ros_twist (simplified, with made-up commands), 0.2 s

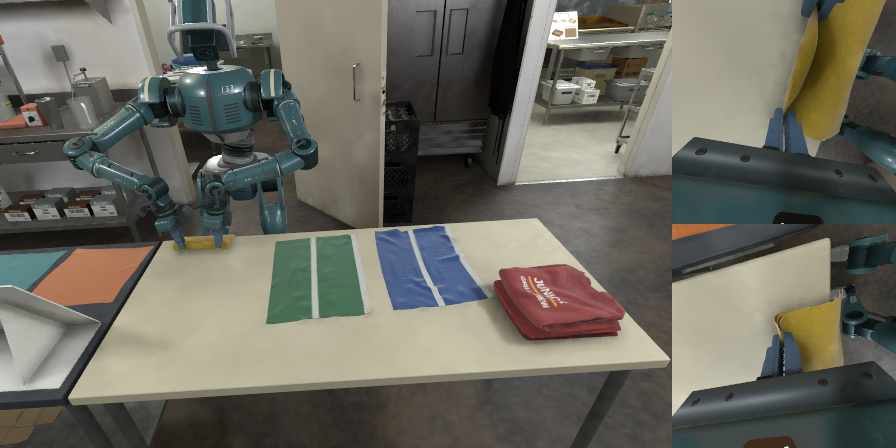R 430 -109 826, 1 14 -99, -100 0 -1, 4. L 435 15 827, 0 -14 -99, -100 1 0, 5. Base. Camera 1471 401 1524, -85 0 -53, 3 100 -5

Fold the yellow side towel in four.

right_twist: {linear: {x: 0.035, y: -0.003, z: -0.012}, angular: {x: 0.00, y: 0.00, z: 0.00}}
right_gripper: {position: 0.000}
left_twist: {linear: {x: 0.035, y: 0.000, z: -0.012}, angular: {x: 0.00, y: 0.00, z: 0.00}}
left_gripper: {position: 0.000}
cmd_vel: {linear: {x: 0.000, y: 0.000}, angular: {z: 0.00}}
